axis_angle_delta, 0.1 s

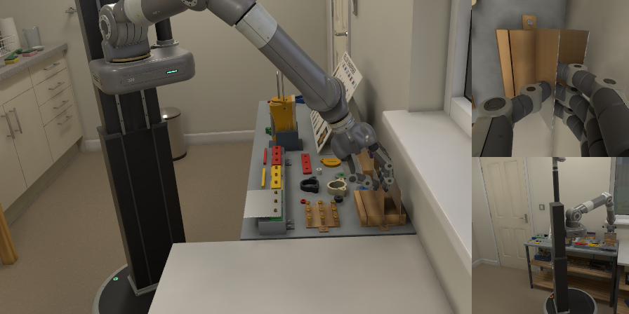R 669 438 868, 24 40 -88, 46 76 47, 0, tips 0 -10 175, 30 8 178, 0 9 177, -30 9 177. Base. Camera 1553 -346 1457, -84 37 -39, 44 89 -10

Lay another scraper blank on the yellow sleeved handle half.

position: 0.1 0.1 1.2; rotation: 0.65 -0.72 0.24 0.3; gripper: 0.1; thumb: 0.0 3.2 -2.0; index: 0.0 -1.9 -1.0; middle: 0.0 -1.7 -0.8; ring: 0.0 -1.6 -0.8
base: 0.0 0.0 0.0
